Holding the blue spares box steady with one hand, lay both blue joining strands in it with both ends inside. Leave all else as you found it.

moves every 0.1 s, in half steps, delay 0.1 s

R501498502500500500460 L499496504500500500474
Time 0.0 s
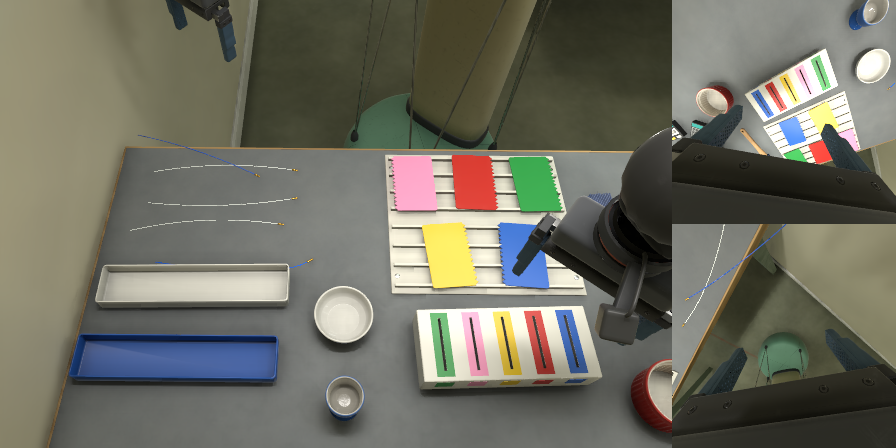C560 R446655427500600500424500565110e436646544 L563631299500600500424500565110e675584358

R507490452485500498460e480484468 L484502503499504502500
R515476376463500494460e488486433 L459510502497512505500
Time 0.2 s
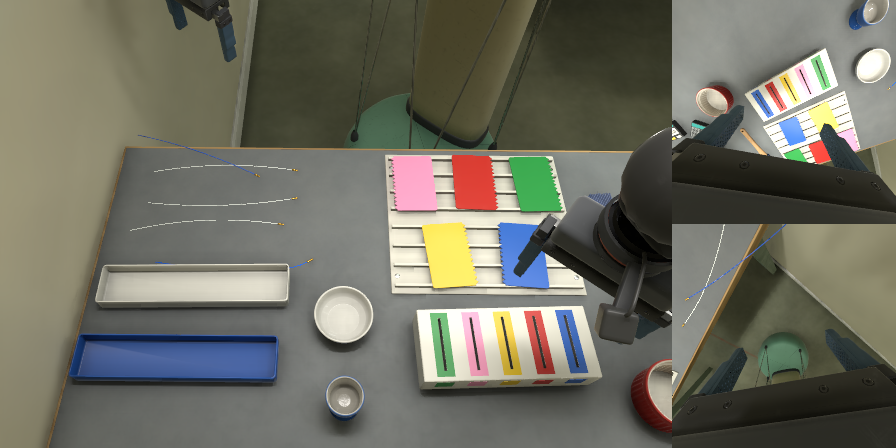C560 R447655426500600499424500565110e436646544 L563631300500600500424500565096e675585358

R522476351458504494460e513500412 L431520500497520509500
R528494391475510495460 L413528497493526512500
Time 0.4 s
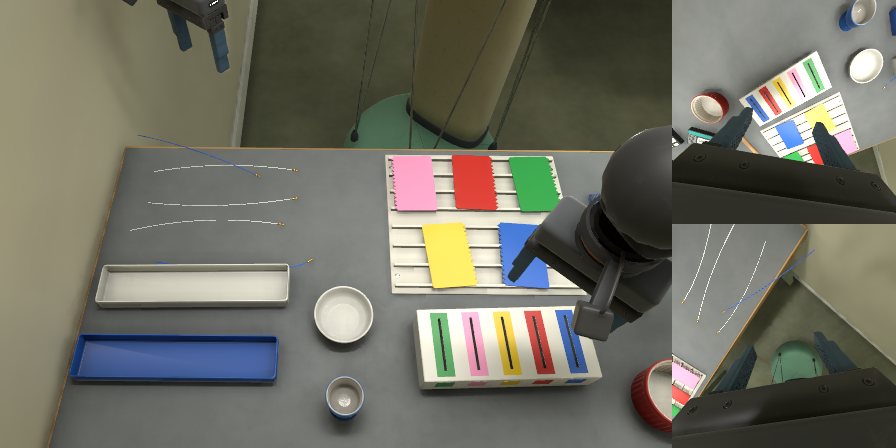C560 R448652411502599484424512564070e434644538 L557633300497600499428499569084e672587358

R533508423491516497460 L404530500491528513500
R542512423493520498500 L397528504492530515500
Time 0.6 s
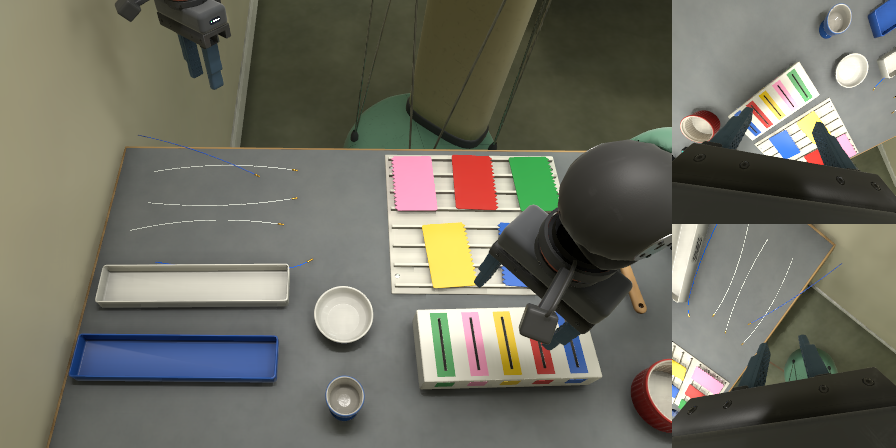C560 R451653400503598478427517567030e438646531 L547637299492600498436497576084e666591356

R546514415493522498500 L399528503492530515500
R548516408495524497500 L397530504492532515500
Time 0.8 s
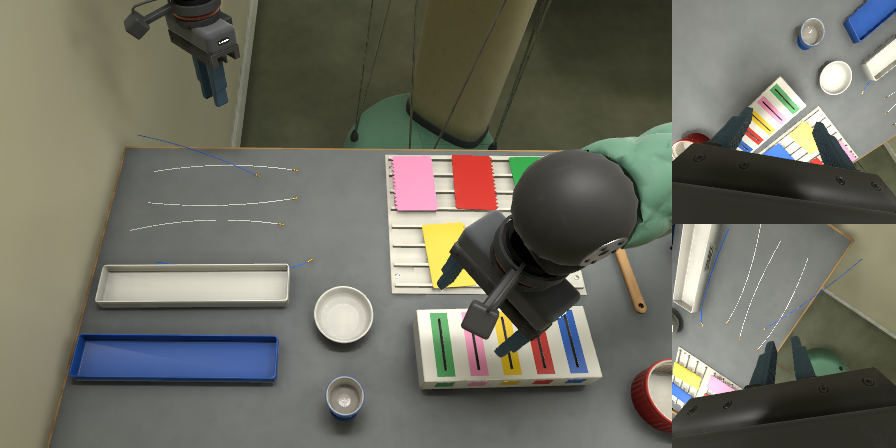C560 R456655391502597476433519572022e442648524 L536640299487599496445496583084e659595355

R548518410495526497500 L398530501492530515500
R548518410495526497500 L398530501492530515500
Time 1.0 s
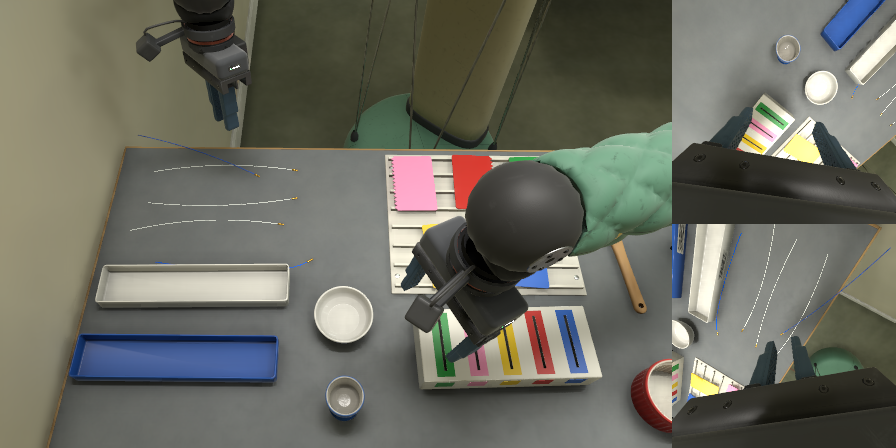C560 R462657379500597474442521579022e451650510 L522645299480598496457495590084e648602355

R551518412497526497500 L397530504492532515500
R551518414499524496500 L396530502493532517500
